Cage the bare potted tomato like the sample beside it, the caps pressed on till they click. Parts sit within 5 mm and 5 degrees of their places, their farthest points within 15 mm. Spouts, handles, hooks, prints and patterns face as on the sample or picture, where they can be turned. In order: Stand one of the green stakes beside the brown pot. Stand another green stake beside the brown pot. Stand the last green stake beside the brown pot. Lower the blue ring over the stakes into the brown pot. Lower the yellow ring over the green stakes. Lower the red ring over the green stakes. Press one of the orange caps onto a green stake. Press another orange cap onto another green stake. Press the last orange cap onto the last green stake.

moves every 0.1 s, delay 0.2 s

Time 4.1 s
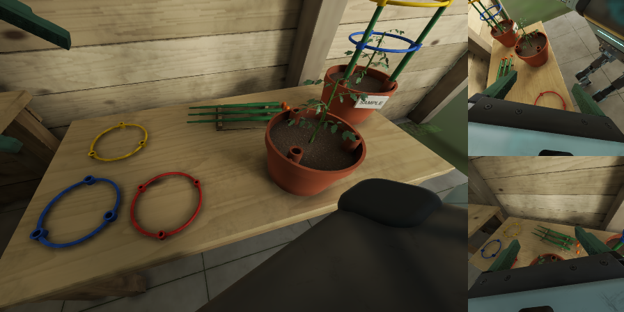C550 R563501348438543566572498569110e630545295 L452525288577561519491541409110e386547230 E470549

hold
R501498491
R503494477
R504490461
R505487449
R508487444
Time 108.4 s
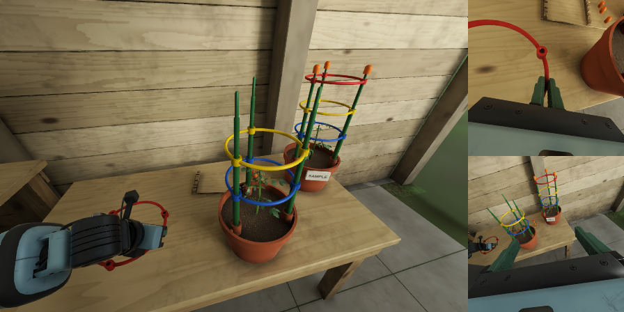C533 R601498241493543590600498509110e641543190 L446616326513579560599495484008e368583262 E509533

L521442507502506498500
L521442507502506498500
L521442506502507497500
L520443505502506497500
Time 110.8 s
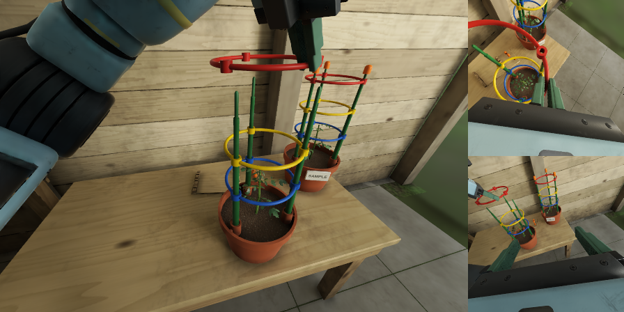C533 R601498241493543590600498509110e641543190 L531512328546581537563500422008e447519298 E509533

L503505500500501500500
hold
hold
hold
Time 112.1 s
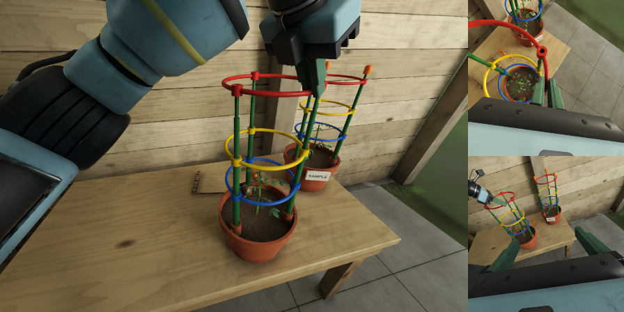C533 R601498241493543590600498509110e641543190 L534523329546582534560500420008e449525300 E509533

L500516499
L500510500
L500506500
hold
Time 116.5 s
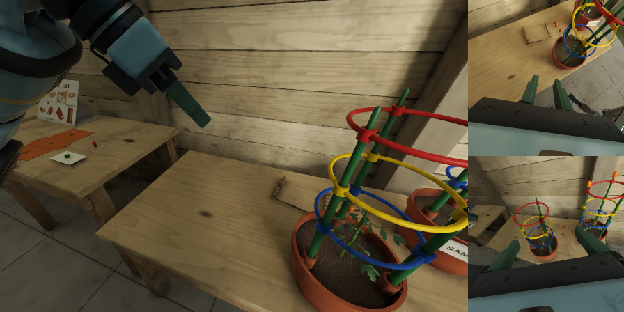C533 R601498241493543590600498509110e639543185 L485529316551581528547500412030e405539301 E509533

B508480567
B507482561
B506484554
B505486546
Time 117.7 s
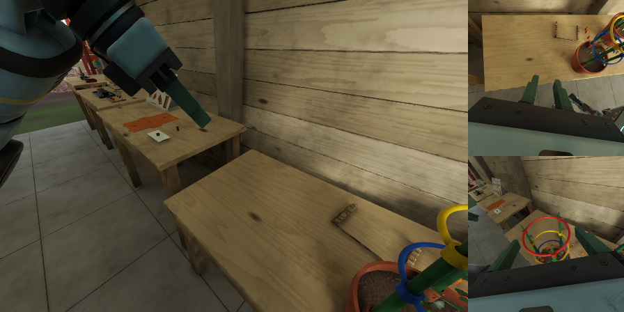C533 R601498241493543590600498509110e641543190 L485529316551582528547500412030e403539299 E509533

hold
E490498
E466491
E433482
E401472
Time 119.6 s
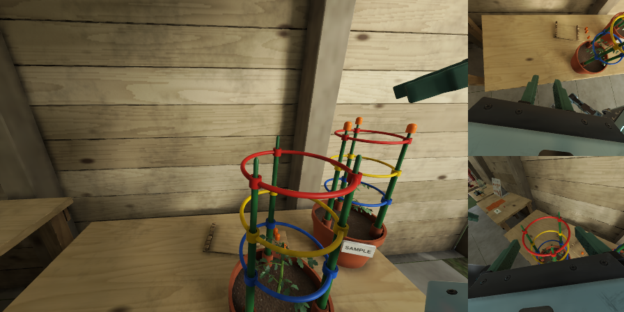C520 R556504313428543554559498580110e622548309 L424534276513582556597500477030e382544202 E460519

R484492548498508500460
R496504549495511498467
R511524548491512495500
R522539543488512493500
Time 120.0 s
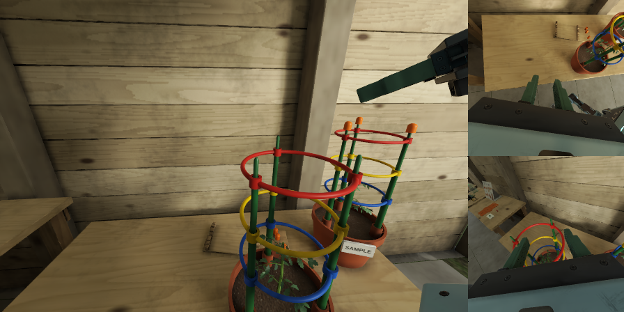C520 R551504328433545559566501575063e621548310 L424534276513582556597500477030e382544202 E460519

R525544536488511492500
R519538524491508493500e489525510
R512528514494506495500e499517500
R509524511495504496500e504512495
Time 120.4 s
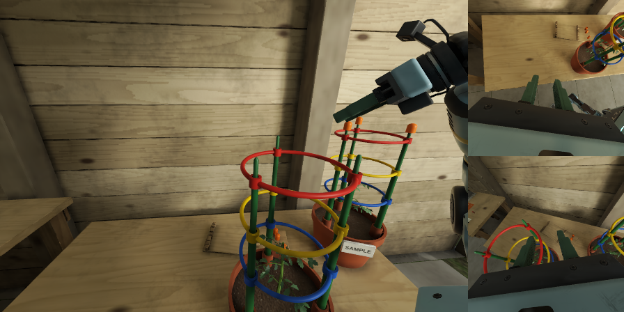C520 R558518347448560561578505562044e615557316 L424534276513582556597500477030e382544202 E460519

R509523511496504496500e504513495
R509530514495504496500e503519495
R509543519494504496500e501529494
R507553522494503496500e503535489
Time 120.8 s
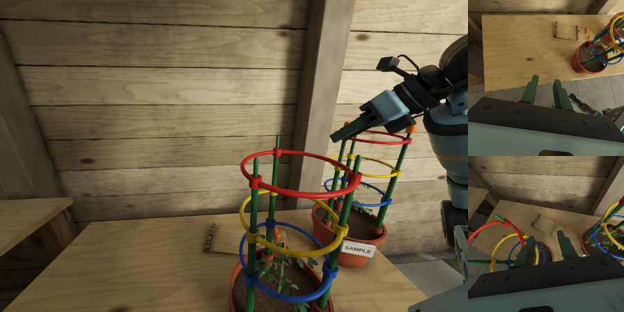C520 R563530353456568559582504556044e616564316 L424534276513582556597500477030e382544202 E460519

R505557522495503496500e508532481
R502558520496503496500e511527477
R499557519497502497500
R497557519498501498500
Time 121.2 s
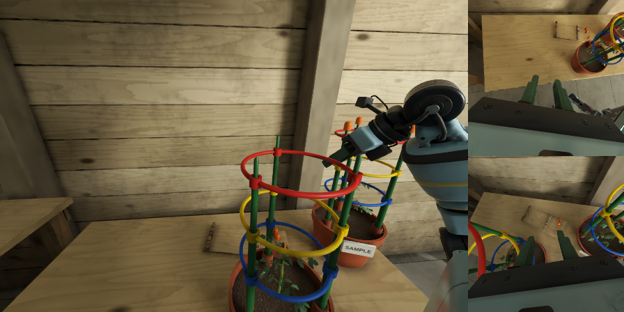C520 R566551362463575555585504552044e618578311 L424534276513582556597500477030e382544202 E460519

R495558519498500498500
R494558518
R493557518499500498500
R492557518
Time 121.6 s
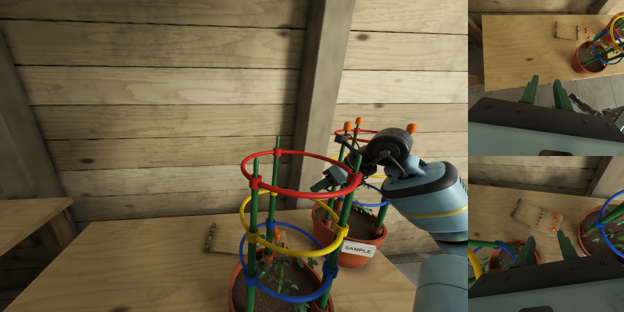C520 R565576371467579552586503550044e619590303 L424534276513582556597500477030e382544202 E460519

R491557518500499499500
R491558517499499499500
R491557517499499499500
R491556518
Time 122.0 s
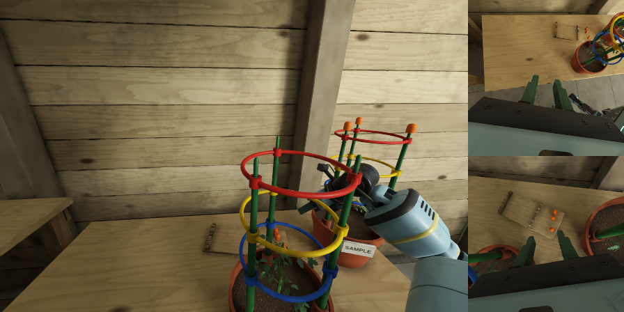C520 R561602379469580551586501551044e618598297 L424534276513582556597500477030e382544202 E460519

R491556518500499499500
R491554517
R492550516
R494541513500500500500
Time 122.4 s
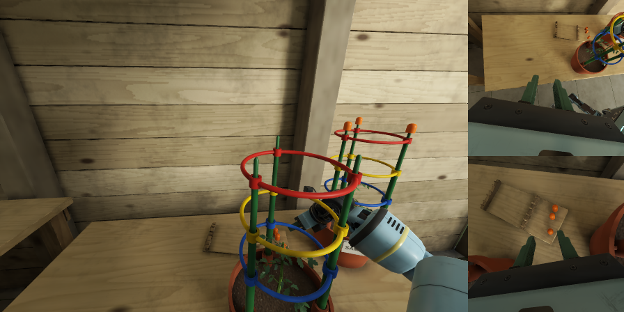C520 R558627386470581550585500552044e615602296 L424534276513582556597500477030e382544202 E460519

R495530509
R497518506
R499509503
R499504501
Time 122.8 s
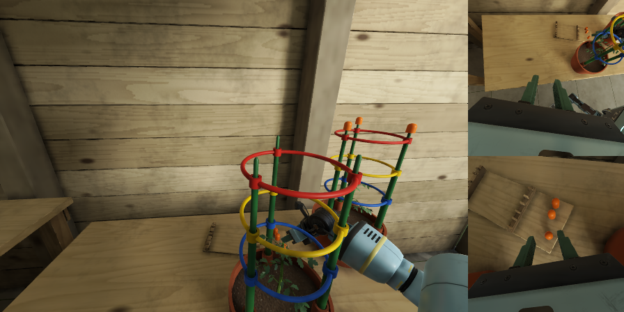C520 R555645392470582549585500553044e611606298 L424534276513582556597500477030e382544202 E460519

hold
hold
hold
R500510503500500499500
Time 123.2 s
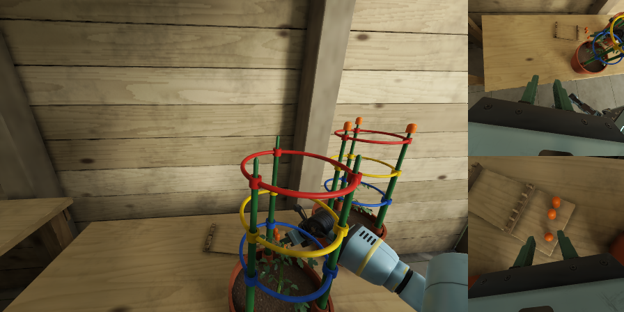C520 R555648393470582549585500552044e610607298 L424534276513582556597500477030e382544202 E460519

R500520505
R499524505
R498522505e489510500
R498518504
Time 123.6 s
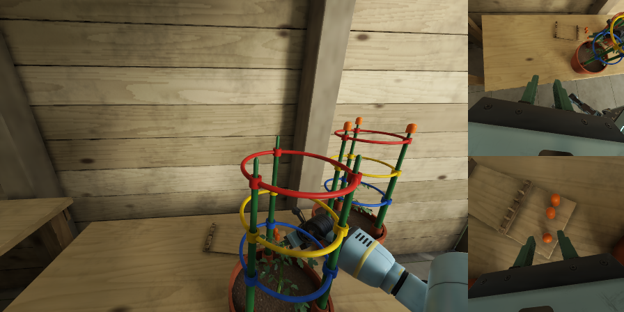C520 R555654394471582549585499552044e608609299 L424534276513582556597500477030e382544202 E460519

R498514503
R499510502
R500506501
hold
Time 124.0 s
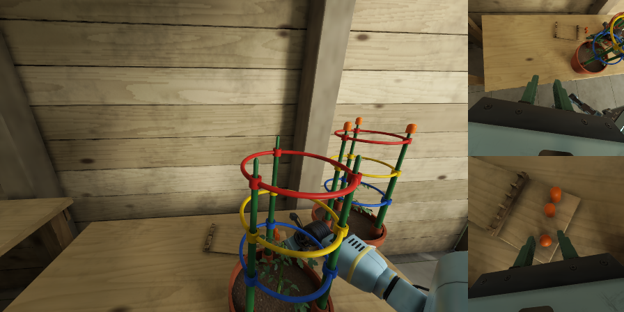C520 R554661396470582549585499553044e604612299 L424534276513582556597500477030e382544202 E460519

hold
R500500500500500500460
R500500500500500500460
R500500500500500500463
hold
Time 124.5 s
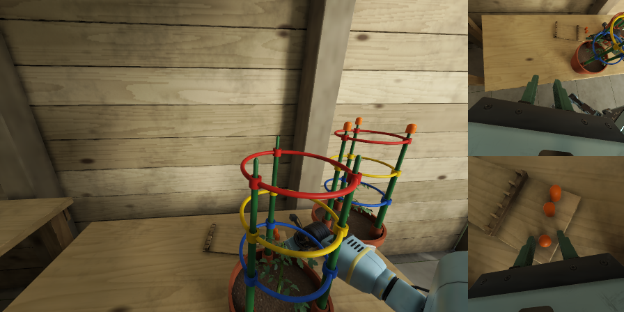C520 R554662396470582549585499552037e604612299 L424534276513582556597500477030e382544202 E460519

hold
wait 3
R499489500
R498476500
R497463500499500500500
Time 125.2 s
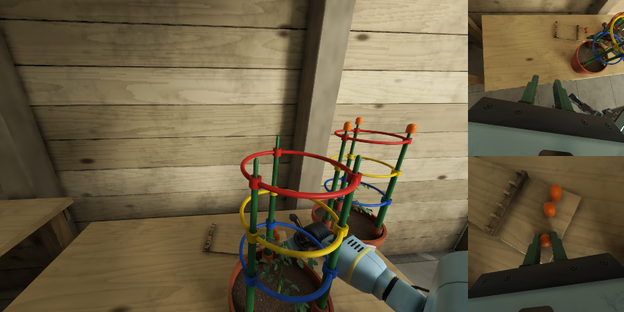C520 R554662396470582549585499552021e604612299 L424534276513582556597500477030e382544202 E460519

R494454500499499501500
R491446499499499502500
R490442499499499502500e504482514
R489439499499499502500e502481517
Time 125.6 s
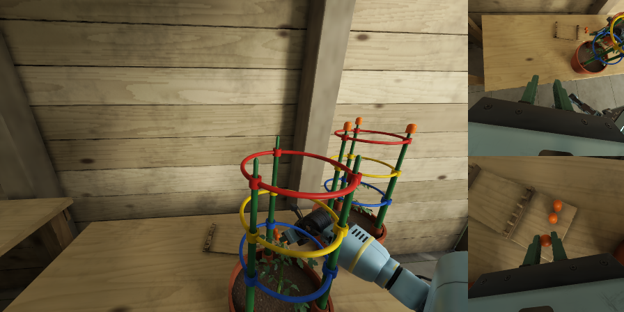C520 R552647396470582549585500553021e607607302 L424534276513582556597500477030e382544202 E460519

R488439498499498502500e501478519
R488439497499498502500e500475519
R488438498499498502500e498472520
R488439498499498502500e497471521
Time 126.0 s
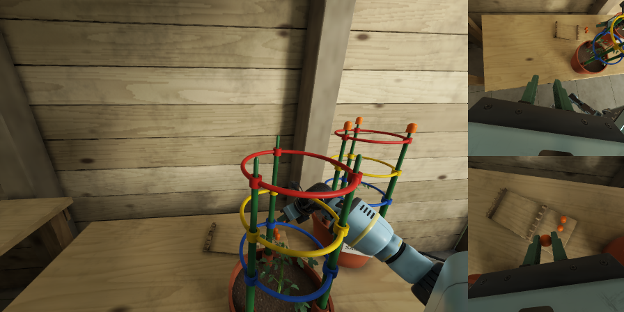C520 R547621395467582547584503554021e609598308 L424534276513582556597500477030e382544202 E460519

R488440497499498502500
R488440497499499503500
R489439498500499504500
R489443498501498504500
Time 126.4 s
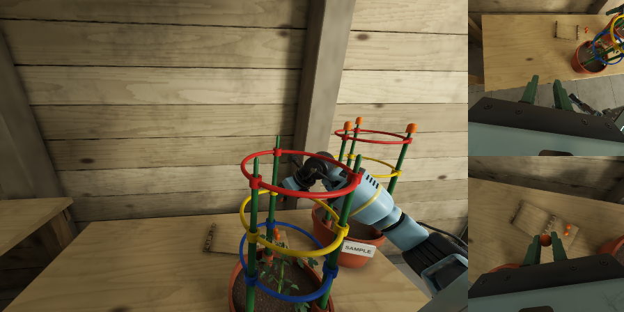C520 R542594393463581545582506556021e608585317 L424534276513582556597500477030e382544202 E460519

R490448498501498504500e493473512
R491448498501498505500
R491442497502498507500
R490438494503498507500
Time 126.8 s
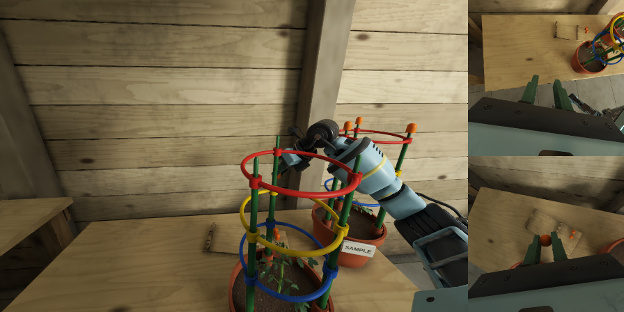C520 R538570392458579545581510558021e605572324 L424534276513582556597500477030e382544202 E460519

R490437490503498507500
R490441480503496505500e484474511
R490448469503494501500e495468504
R491457458503493496500e499466501
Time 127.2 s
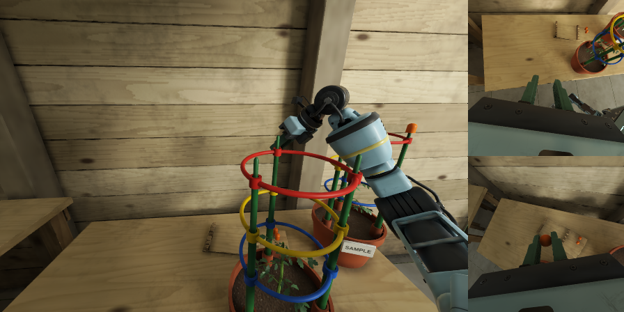C520 R534544389449573545578517561021e595565331 L424534276513582556597500477030e382544202 E460519

R489465450502492491500
R489475450500492489500
R489482454499492489500e496467497
R492491464499494491500e511468490
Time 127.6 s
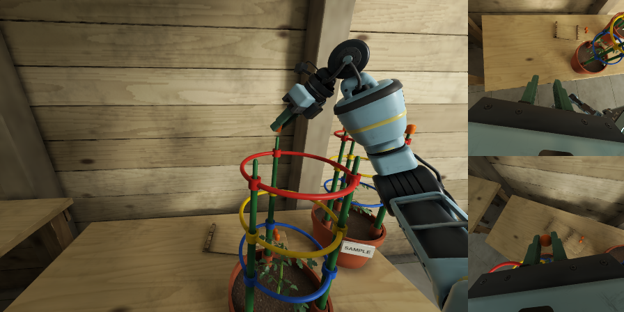C520 R529526372448574543572510569021e591552333 L424535276513582556597500477030e382544202 E460519

R497501475500496494500e514482490
R498506486500497497500e509496495
R498506494e505498497
Re503498498
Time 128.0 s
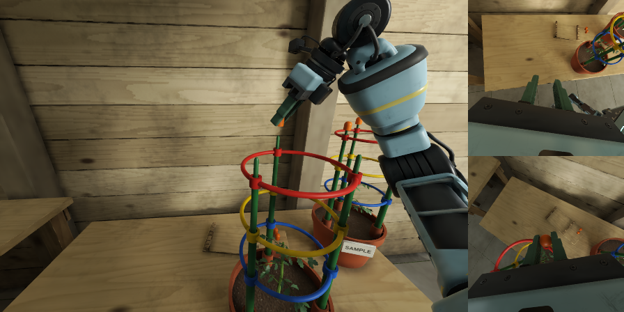C520 R526521357455581539567501575021e592541331 L424534276513582556597500477030e382544203 E460519

R500500499
hold
hold
hold
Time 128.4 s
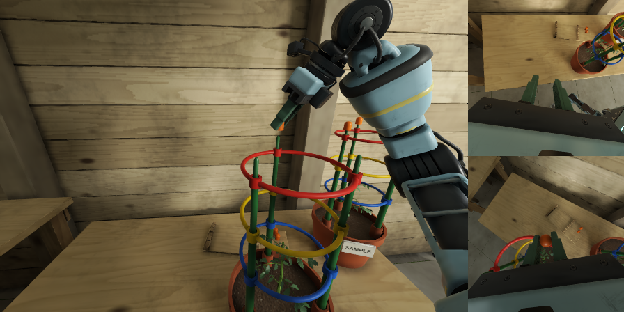C520 R526522355456581538565501576021e594541330 L424534276513582556597500477030e382544202 E460519

R500503499
R500507497499500500500e506501497
R500509498e508501496
R500509499500500500500e508502496
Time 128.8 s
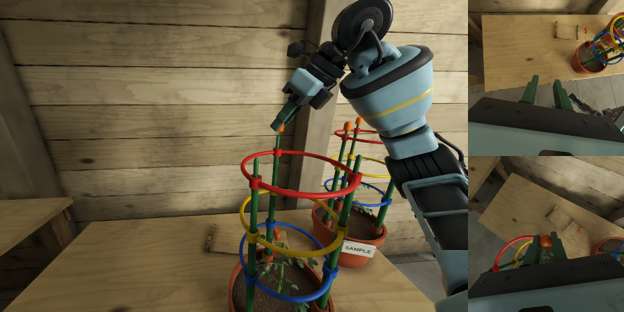C520 R525523354456581538565501576021e594541330 L424534276513582556597500477030e382544202 E460519

R500511500e508503496
R500512500
R500511500
R500509500
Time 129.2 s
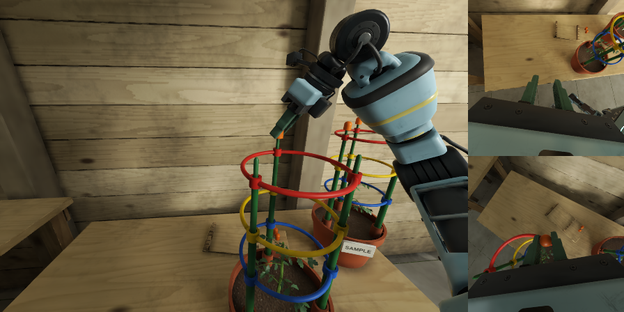C520 R525528354456581537565501576021e598542328 L424534276513582556597500477030e382544202 E460519

R499505500
R499505501499500499500
hold
hold
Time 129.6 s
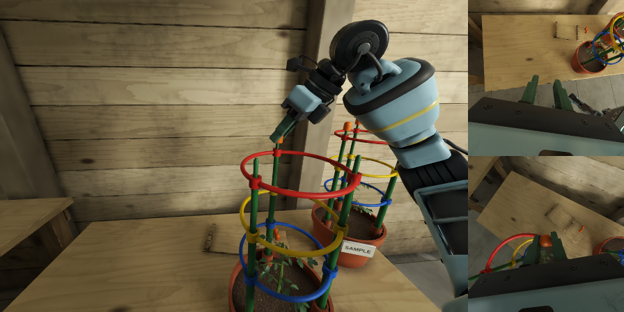C520 R525530354455581538565501576021e600544328 L424534276513582556597500477030e382544203 E460519

R499507502
R499509502499500498500
R499511502498500498500
R498514503
R498515503
R498515503
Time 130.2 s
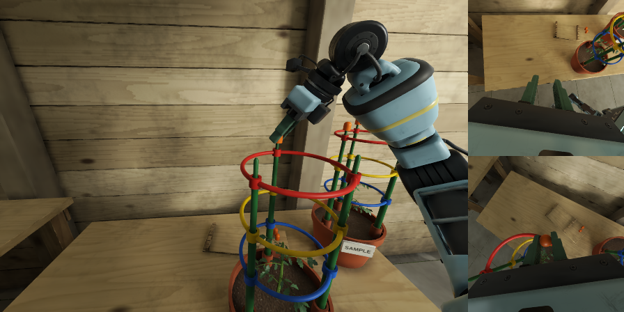C520 R525530354455581538566501576021e599544328 L424534276513581557597500477030e382544203 E460519

R498516504497500497500
hold
hold
hold
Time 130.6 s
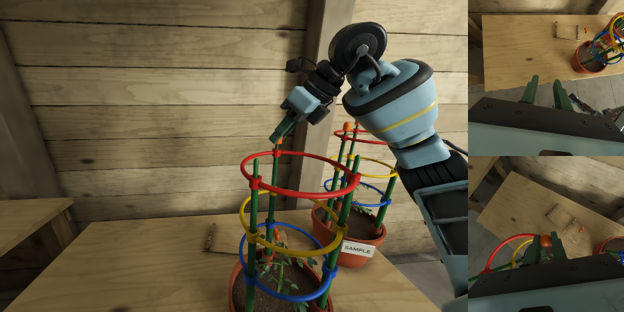C520 R525530354455581538566501575021e599544328 L424534276513581557597500477030e382544203 E460519

R499511503498500498500
R499507503499500499500
R499504502
R499502501
R499501501500500500500
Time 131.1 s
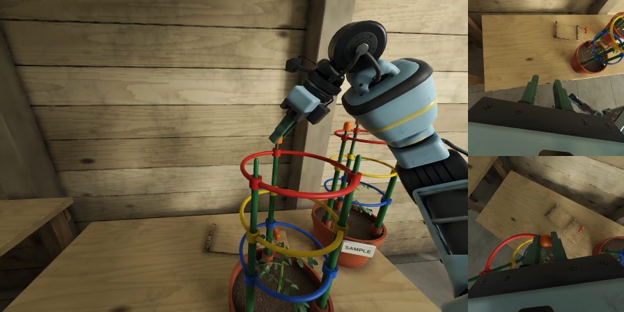C520 R525530354456581538566501575021e599544328 L424534276513582556597500477030e382544203 E460519

R500501501500500501523
hold
R500500500
hold
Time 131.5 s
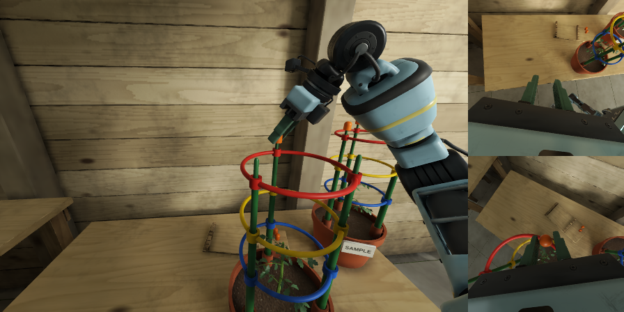C520 R525530354456581538566501575036e599544328 L424534276513582556597500477030e382544202 E460519

R501498499
R506491497
R514483496500500501500
R527483503500502505500
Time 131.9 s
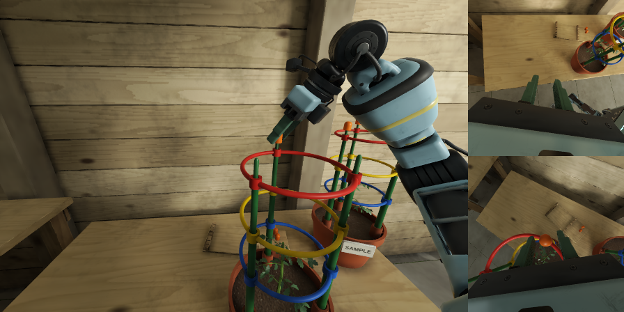C520 R526529354455581538566501575044e599544328 L424534276513582556597500477030e382544202 E460519

R537490515500504509500
R540504529500505511500
R537519539500507511500
R527534543499509507500
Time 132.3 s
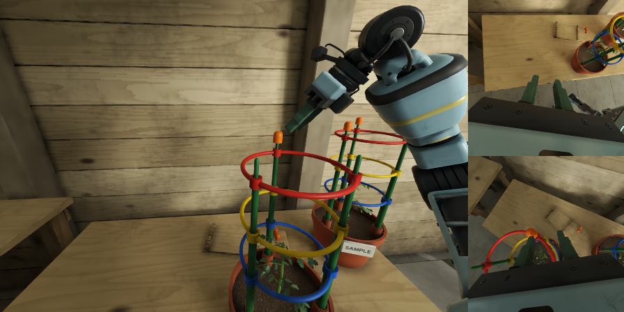C520 R538524358449577540568507573044e605545325 L424534276513582556597500477030e382544203 E460519

R518544542498509503500
R510550538498509498500
R505554534497510495500
R502558530497510494500
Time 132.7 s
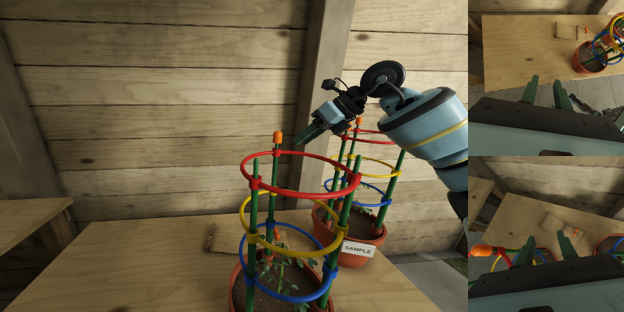C520 R549539375448573544576515564044e617552315 L424534276513582556597500477030e382544202 E460519

R501560527498509494500
R501560523499508495500
R501560519499507496500
R501561517499506496500
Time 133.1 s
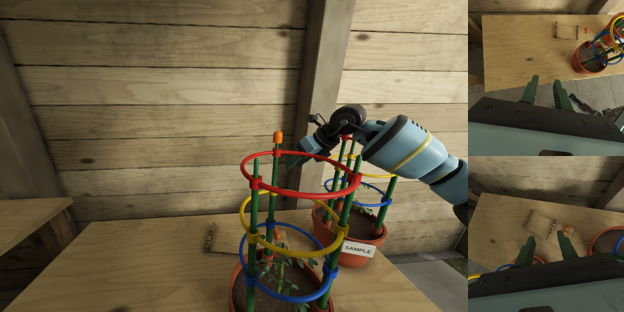C520 R550564388461579548585510552044e619554312 L424534276513582556597500477030e382544202 E460519

R501562515500505497500
R502562514500505497500
R503562513500505497500
R502562512501505498500
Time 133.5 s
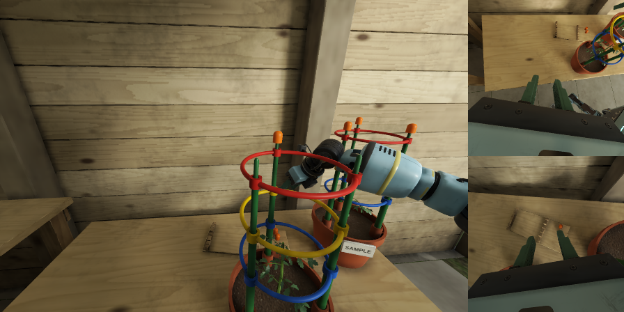C520 R551591396470581550589506544044e619555312 L424534276513582556597500477030e382544202 E460519

R502562512501505498500
R502561512501504498500
R502561511501504498500
R502558511501503499500e483513515
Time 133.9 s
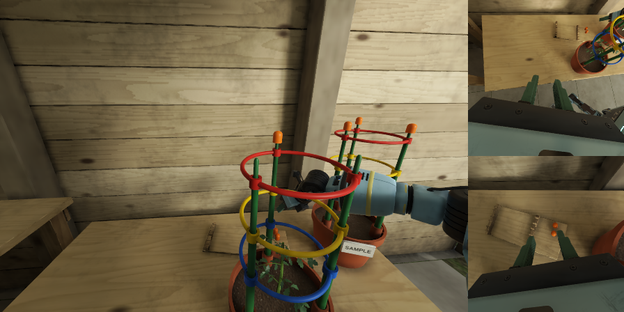C520 R551619402477582553593502538044e616559316 L424534276513582556597500477030e382544202 E460519

R501550511501503499500e481512515
R500537509e484509512
R500526505
R500513504
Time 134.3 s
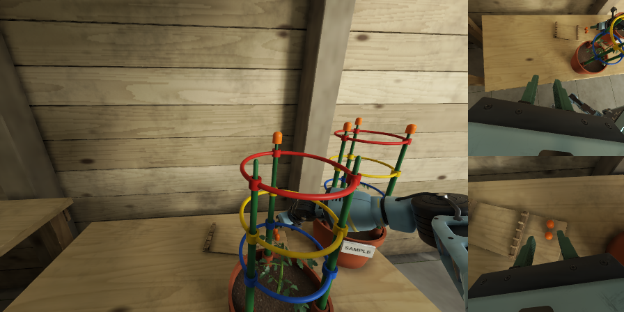C520 R552643406481582555594500533044e608565322 L424534276513582556597500477030e382544202 E460519

R500507501
R500503500
hold
hold
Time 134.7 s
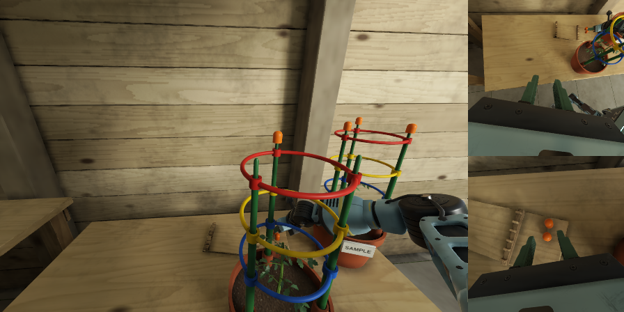C520 R552648408481581555594500533044e605567325 L424534276513582556597500477030e382544202 E460519

hold
R499510502
R498520505
R497524506
R498521506500501500500
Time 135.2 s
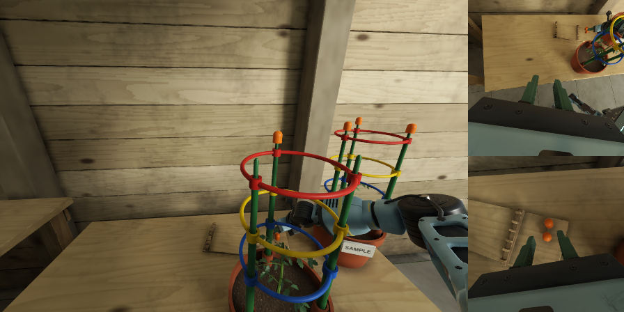C520 R552650408481581555594500533044e604568325 L424534276513582556597500477030e382544203 E460519

R499518504
R499514503
R499509502
R499505502
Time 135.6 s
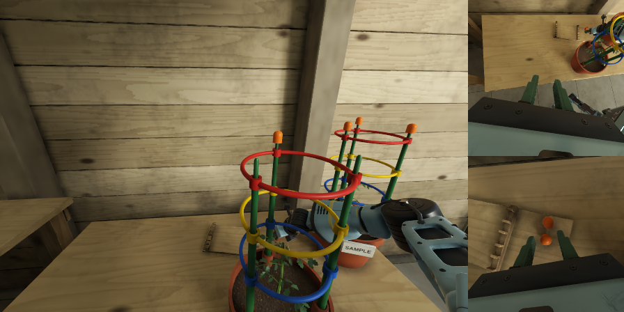C520 R551659410481582555595500533044e599572328 L424534276513582556597500477030e382544202 E460519

hold
R500500500
R500500500500500500460
R500500500500500500460
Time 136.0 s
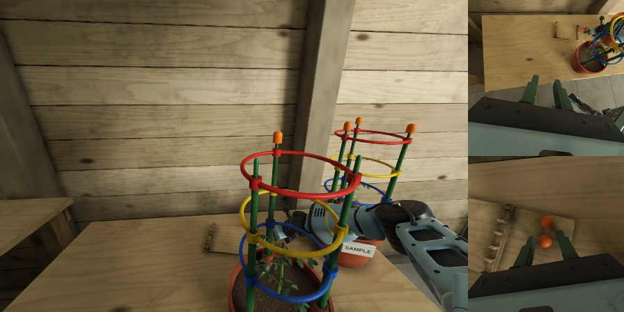C520 R551662411481581555595500533044e597574328 L424534276513582556597500477030e382544202 E460519

R500500500499500500462
hold
R500500500500500500500
hold
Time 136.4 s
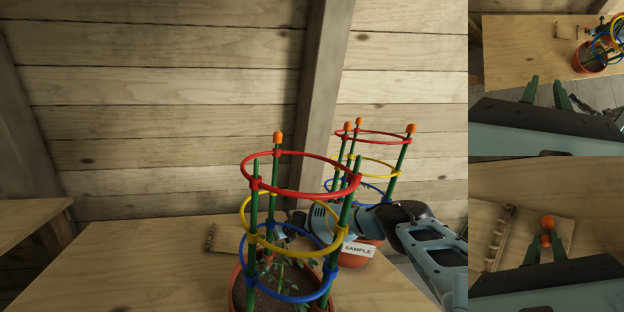C520 R551662411481582554595500533021e597574329 L424534276513582556597500477030e382544202 E460519

hold
hold
hold
R501489498
R502476494500499500500
